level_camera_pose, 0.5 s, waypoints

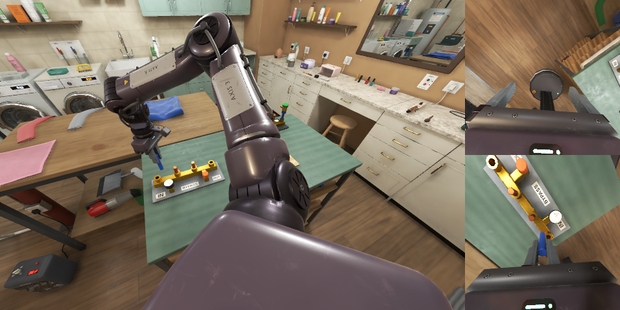R -303 444 443, 1 100 0, -14 0 -99, 15. L -424 281 -39, 0 100 0, 34 0 94, 110. Base. Head -70 44. Camera 615, 0 69 72, 100 0 0
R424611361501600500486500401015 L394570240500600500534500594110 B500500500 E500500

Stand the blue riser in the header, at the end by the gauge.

R417619357500600500486500401000
